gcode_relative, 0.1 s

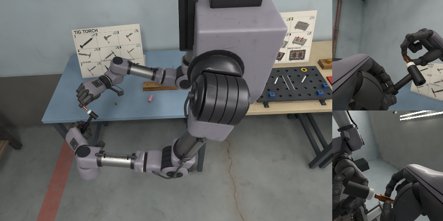R 554 -37 1130, 70 56 -44, -3 65 76, 0, tips 16 34 108, 22 55 109, 5 45 63, -12 43 55, -28 40 51. L 547 10 1052, 8 -86 -51, -77 27 -58, 14, tips 15 -30 124, 22 -60 125, 5 -60 125, -12 -59 121, -30 -55 109. Base. Camera 107 525 1803, 9 -62 -78, -100 -6 -7

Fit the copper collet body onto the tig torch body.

T1 G91 G1 X0.0 Y0.0 Z0.0 A0.0 B0.0 C0.0 S0.0
T2 G91 G1 X0.0 Y0.0 Z0.0 A0.0 B0.0 C0.0 S0.0
M100 (base) 0.0 0.0 -3.2
